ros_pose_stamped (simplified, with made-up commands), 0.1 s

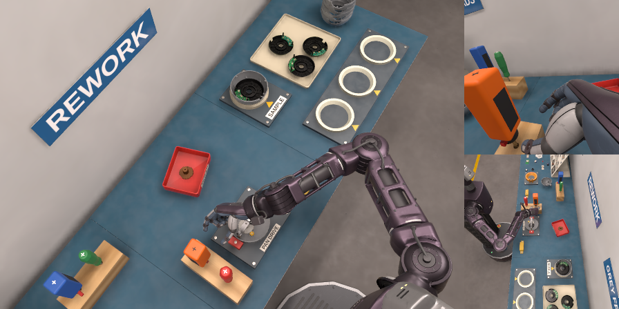R 487 45 148, -6 79 -62, 100 7 -1, 28, tips 13 11 104, 13 67 105, 5 37 62, -8 34 56, -18 33 50. Base. Camera 254 179 1177, 31 -29 -91, -76 -65 -4
pose: {position: {x: 0.4872, y: 0.0451, z: 0.1482}, orientation: {x: -0.613, y: -0.657, z: -0.296, w: 0.324}}
gripper: {position: 0.0285}
thumb: {thumb_x: 0.0130, thumb_y: 0.0110, thumb_z: 0.1045}
index: {index_x: 0.0127, index_y: 0.0674, index_z: 0.1053}
middle: {middle_x: 0.0053, middle_y: 0.0368, middle_z: 0.0621}
ring: {ring_x: -0.0080, ring_y: 0.0340, ring_z: 0.0556}
little: {little_x: -0.0177, little_y: 0.0327, little_z: 0.0499}
base: {forward: 0.0000, left: 0.0000, turn_left: 0.000}

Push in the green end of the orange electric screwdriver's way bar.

pose: {position: {x: 0.4907, y: 0.0576, z: 0.1525}, orientation: {x: -0.602, y: -0.647, z: -0.318, w: 0.343}}
gripper: {position: 0.0283}
thumb: {thumb_x: 0.0131, thumb_y: 0.0110, thumb_z: 0.1045}
middle: {middle_x: 0.0054, middle_y: 0.0368, middle_z: 0.0622}
ring: {ring_x: -0.0081, ring_y: 0.0341, ring_z: 0.0557}
little: {little_x: -0.0175, little_y: 0.0325, little_z: 0.0506}
base: {forward: -0.0001, left: 0.0000, turn_left: 0.000}
